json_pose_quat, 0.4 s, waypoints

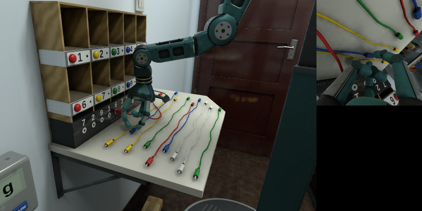R 342 280 25, -18 49 -86, -28 81 52, 30, tips 0 29 106, 17 10 152, -18 10 152. Base. Camera -150 751 353, 60 -72 -35, -76 -65 4
{"arm": {"position": [0.342, 0.280, 0.025], "rotation": [0.047, 0.162, -0.950, -0.265], "gripper": 0.030, "thumb": [0.000, 0.029, 0.106], "index": [0.017, 0.010, 0.152], "middle": [-0.018, 0.010, 0.152]}, "base": [0.000, 0.000, 0.000]}

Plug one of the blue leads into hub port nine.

{"arm": {"position": [0.342, 0.279, 0.009], "rotation": [0.045, 0.161, -0.950, -0.264], "index": [0.018, 0.010, 0.151], "middle": [-0.017, 0.010, 0.151]}}
